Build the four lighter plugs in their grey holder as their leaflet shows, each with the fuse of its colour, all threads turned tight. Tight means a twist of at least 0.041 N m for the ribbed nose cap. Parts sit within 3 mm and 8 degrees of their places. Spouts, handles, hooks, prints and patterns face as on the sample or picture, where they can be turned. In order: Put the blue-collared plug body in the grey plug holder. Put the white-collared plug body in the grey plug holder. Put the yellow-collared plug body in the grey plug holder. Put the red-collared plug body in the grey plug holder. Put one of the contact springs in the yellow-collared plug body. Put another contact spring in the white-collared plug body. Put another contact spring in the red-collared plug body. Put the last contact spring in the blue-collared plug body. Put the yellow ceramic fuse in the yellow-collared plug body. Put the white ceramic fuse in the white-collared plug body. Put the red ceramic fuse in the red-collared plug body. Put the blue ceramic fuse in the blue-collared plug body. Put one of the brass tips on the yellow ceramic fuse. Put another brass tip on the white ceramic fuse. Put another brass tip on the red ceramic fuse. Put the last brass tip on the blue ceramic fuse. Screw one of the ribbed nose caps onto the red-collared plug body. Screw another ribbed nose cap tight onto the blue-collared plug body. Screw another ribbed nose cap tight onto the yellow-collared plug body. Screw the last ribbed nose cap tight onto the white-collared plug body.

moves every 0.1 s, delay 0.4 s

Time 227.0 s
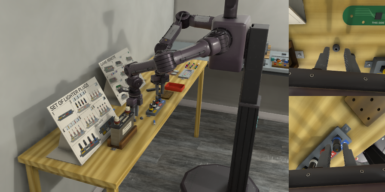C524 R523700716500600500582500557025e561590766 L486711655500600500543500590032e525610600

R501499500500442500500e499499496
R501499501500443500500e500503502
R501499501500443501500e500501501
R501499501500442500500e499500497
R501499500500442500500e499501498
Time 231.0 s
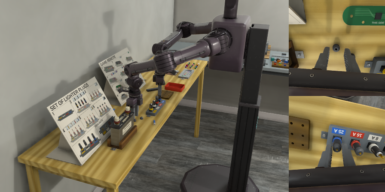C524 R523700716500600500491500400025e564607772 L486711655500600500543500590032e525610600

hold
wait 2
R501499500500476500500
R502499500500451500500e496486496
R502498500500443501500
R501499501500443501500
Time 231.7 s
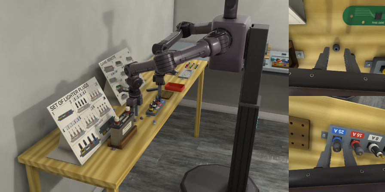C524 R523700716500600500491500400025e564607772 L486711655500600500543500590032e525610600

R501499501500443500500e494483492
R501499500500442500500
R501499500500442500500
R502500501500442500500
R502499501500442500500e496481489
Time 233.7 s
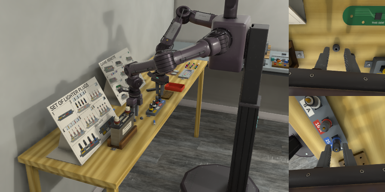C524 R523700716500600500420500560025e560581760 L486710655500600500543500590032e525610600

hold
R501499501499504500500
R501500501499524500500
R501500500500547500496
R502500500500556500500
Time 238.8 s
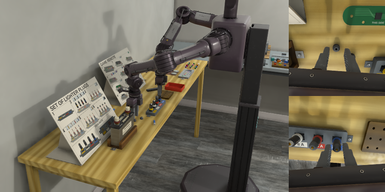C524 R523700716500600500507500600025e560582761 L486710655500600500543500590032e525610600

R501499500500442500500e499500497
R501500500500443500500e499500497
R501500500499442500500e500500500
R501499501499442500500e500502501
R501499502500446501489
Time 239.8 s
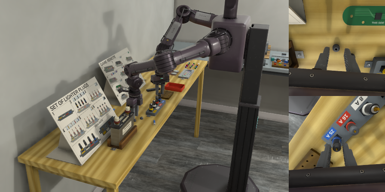C524 R523700716500600500413499451025e560580759 L486711655500600500543500590032e525610600

R501500500500547500496
R501500501500555500500
R501500501500557501500
R501500500500558501500
R501500500500558500500
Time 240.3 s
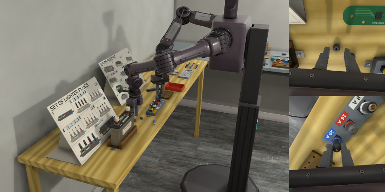C524 R523700716500600500404500472017e560582761 L486710655500600500543500590032e525610600

R501500500500558500500
R501500501500557500500e502513504
R501500501500558500500
R501500501500558500500
R502500501500557500500
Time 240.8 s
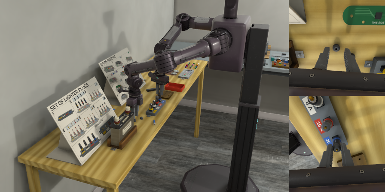C524 R523700716500600500430500572018e562594768 L486711655500600500543500590032e525610600

R502500501500558500500
R501500500500558500500e502512501
R501500500500558500500e500504499
R501500500500558500500e499500498
R501500500500558500500e498497497
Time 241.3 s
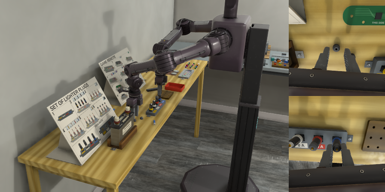C524 R523700716500600500532500595017e563602771 L486711655500600500543500590032e525610600

R501500500500558500500e500501499
R501500500500558500500e500501499
R501500501500558500500e500503499
R501500500500558500500e500502499
R501500501500559500500e500502499
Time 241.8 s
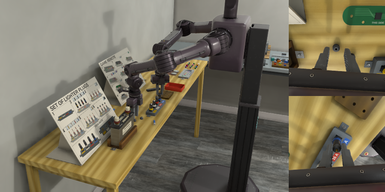C524 R523700716500600500599500515018e564604772 L486711655500600500543500590032e525610600

R501499501500554500500e499500498
R501499501500534500500
R501499500500512501500
hold
hold
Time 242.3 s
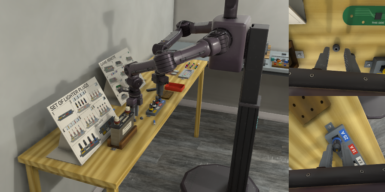C524 R523700716500600500559500419018e564605772 L486710655500600500543500590032e525610600

hold
R501500501500522500500e500503499
R501500501500540500500
R502499501500529500500
R502499501500511500500
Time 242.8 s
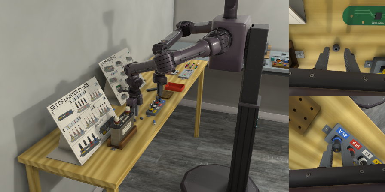C524 R523700716500600500542500409017e564606772 L486711655500600500543500590032e525610600

hold
hold
L501505500
L501512499
L502513499
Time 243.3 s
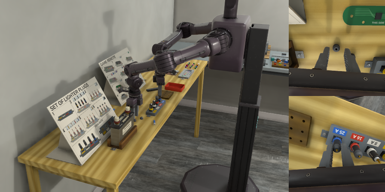C524 R523700716500600500504500400017e565608772 L486711655500600500543500590032e525610600

L502509500
L501504501
L501501500
hold
L502499500500499500482
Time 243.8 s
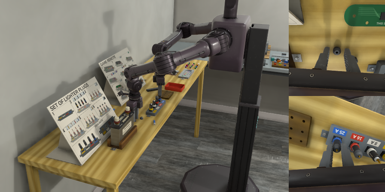C524 R523700716500600500504500400017e565608772 L486715655500600500543500590032e525612601

hold
hold
hold
hold
hold
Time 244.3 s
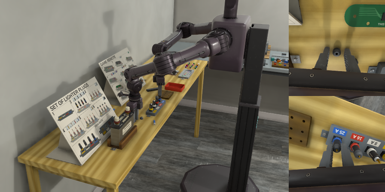C524 R523700716500600500504500400017e565608772 L486716655500600501542499591032e525612602

L501499500499500500495
hold
hold
R501500500500501500511
hold
hold
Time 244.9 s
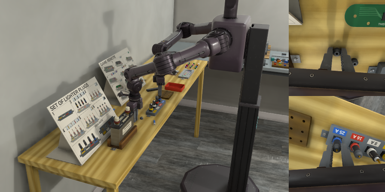C524 R523700716500600500504500400017e565608772 L486716655500600500542500591017e525612602

hold
R501498501 L501497501
R501491501e499489501 L501488501
R503484503e498481502 L503476502
R507481513e503480510 L511464510
R512483526e509478520 L521457521500498501500
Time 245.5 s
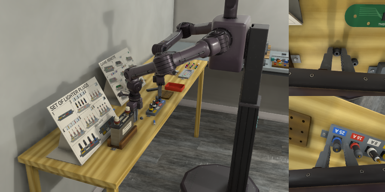C524 R523701716500600500503500400028e565608772 L486716655500600500542500591017e525612602

R517490539e518481530 L532463531e494488508
R520496547e525490535 L539473540500498499500e489480518
R520499547e527495533 L540480542500497499500e487480525
R518500542500499500500e526497528 L538486537e488484528
R513499530e520498519 L527498525500498500500e492492521
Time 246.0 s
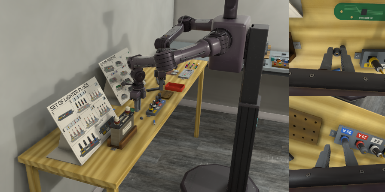C524 R526693724500600500503500400028e566599778 L491700661499600500541500591017e525607599

R509499518e513499512 L514508512e496503513
R505500507e505499504 L505508503e498504508
R501500501
hold
hold
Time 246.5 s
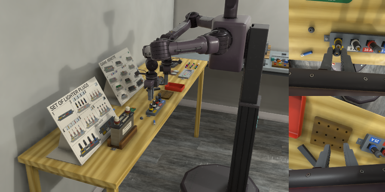C524 R535693746500600499504499400028e580595795 L509693680499600500537501593017e519599611

L501501500500496500500
L501502500500491500500
R501499500 L501503500500489500500
L501504500500489500500
L501504500500490500500
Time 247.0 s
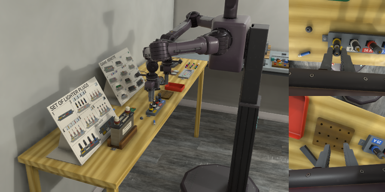C524 R535693747500600500504500400028e582594796 L509695680500600500536500593017e519600612

L501503500500491500500
L501503500500492500500
L501504499500494500500
L501504499
L501503500500503500500
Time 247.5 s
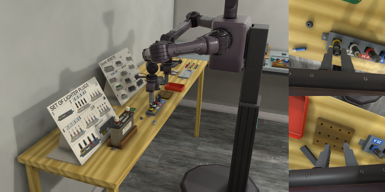C524 R535693747500600500504500400028e582594796 L509697680500600500517500599017e519602612

L501501500500523500500
L501500500500544500500e498492504
L501499499500552500500
L501499499500554500500
L501500500500554500500e498489505
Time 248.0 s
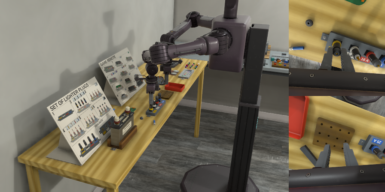C524 R535693747500600500504500400028e582594796 L509700680500600500517500599017e519603612

L501500500500554500500
L501499500500554500500
L501499499500554500500e498490505
L501499500500555500500
L501499500500555500500
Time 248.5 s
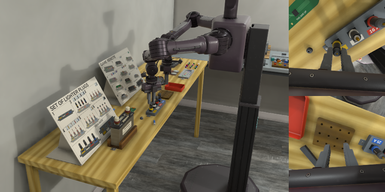C524 R535693747500600500504500400028e582594796 L509700680500600500592500538017e518599614

L501500500500554500500e499489506
L501500500501554500500
L501499500500554500500
L501499500500555500500e499497503
L501500500500555500500
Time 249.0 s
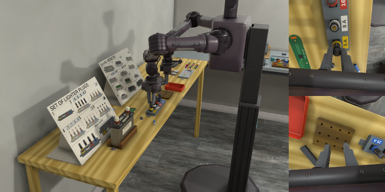C524 R535693747500600500504500400028e582594796 L509700680500600500579500439017e517593616

L501500500501554500500e499501501
L502499500501554500500
L501500500500554500500e500502501
L501500500500555500500
L502499500500554500500e499502500
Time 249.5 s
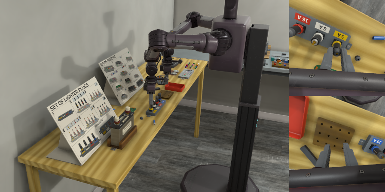C524 R535693747500600500504500400028e582595796 L509700680500600500486500401017e517589619

L502499500500554500500
L501500499500554500500e500502500
L501500499501555500500
L502499500500555500500e499501501
L501499500500554500500
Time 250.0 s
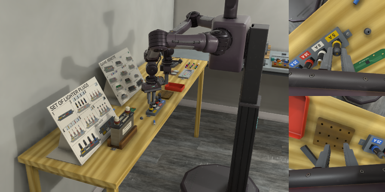C524 R535692747500600500504500400028e582594796 L509699680500600500408500462017e517590618

L501500499500554500500
L502500500500555500500
L502499500500551500510
L501499499500533500508
L501499500500513500500
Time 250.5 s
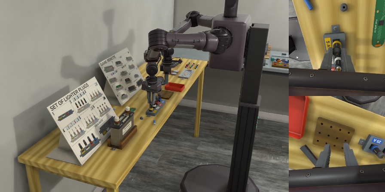C524 R535693747500600500504500400028e582593796 L509700680500600500421500561017e517589619

hold
L501499499500501500500
hold
hold
hold
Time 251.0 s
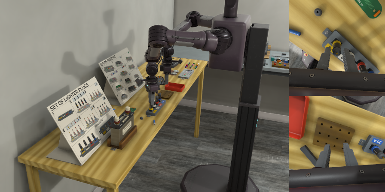C524 R535693747500600500504500400028e582594796 L510700680500600500471500596027e517585621

hold
hold
hold
L500500499
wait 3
L501499500500475500500
L501498500500450500500
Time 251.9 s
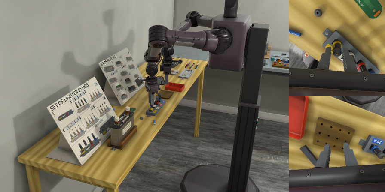C524 R535693747500600500504500400028e582594796 L509700680500600500472500596025e517585621

L501499500500442500500
L501499500500442500500
L501499500500442500500
Re499501500 L501499499500442500500e500510498
L501500499500442500500
L501500500500442500500
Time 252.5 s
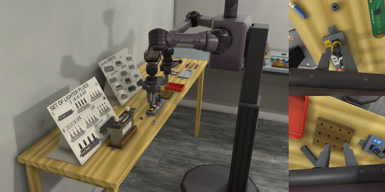C524 R535693747500600500504500400028e582594796 L509700680500600500422500563025e517589618

L501500500500442500500
L501499500500442500500
L501499500500443500500e500508501
L501499500499443500500
L502499500500442500500
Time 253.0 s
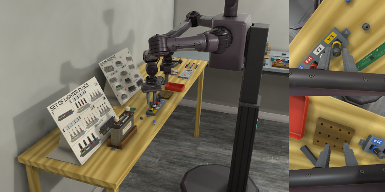C524 R535693747500600500504500400028e582594796 L509700680500600500409500458025e518596615

L501499500500442501500
L501499500500442500500
L501499500500442500500
L501500500499442500500e501508501
L501500500500442500500e499499504
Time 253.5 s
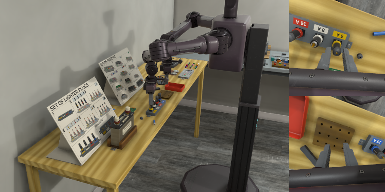C524 R535692747500600500504500400028e582595796 L509700680500600500497500400025e519601613

L501499500500443500500
L501499500500442500500e500503502
L501499500500442500500e499499504
L501499499500446500489e499498503
L501499500500467500500
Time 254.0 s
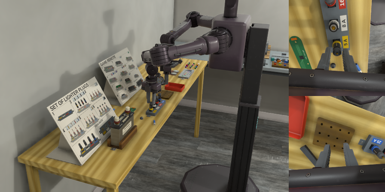C524 R535693747500600500504500400028e582594796 L509700680500600500589500454025e519605612

L501499500500489500500
hold
hold
hold
L501500500500504500500
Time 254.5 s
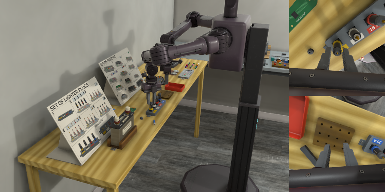C524 R535693747500600500504500400028e582594796 L509700680500600500589500546025e519605612

L501500500500525500496
L501500500500547500500
L502500500500555500500e497490506
L502500500500557500500
L501500500500557500500
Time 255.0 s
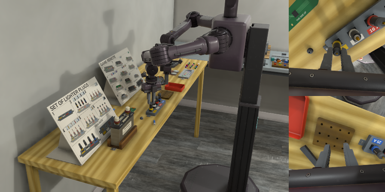C524 R535693747500600500504500400028e582594796 L509700680500600500589500545017e519605612

L501500499500557500500
L501500499500558500500e498490505
L501500499500558500500
L502500500500558500500
L502500499500557500500e498487508
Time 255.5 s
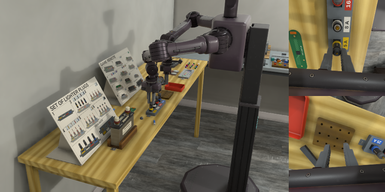C524 R535693747500600500504500400028e582594796 L509700680500600500585500448017e518601614

L501500499500557500500
L501500499500557500500
L501500500500558500500
L501500500500558500500
L501500499500557500500e499495505
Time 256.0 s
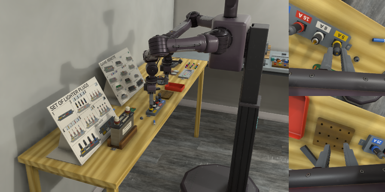C524 R535693747500600500504500400028e582594796 L509700680500600500491500400017e518594616

L501500499500557500500
L501500499500557500500e500502502
Re498500498 L501500499500558500500
L501500499500558500500e499502503
L501500500500558500500
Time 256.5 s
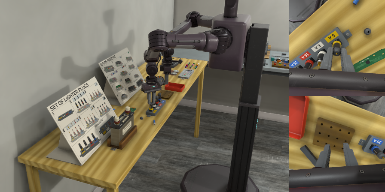C524 R535693747500600500504500400028e582594796 L509700680500600500407500463017e517589618

L501501499500557500500
L501500500500554500510
L501500500500535500508
L501500500500514500500
hold
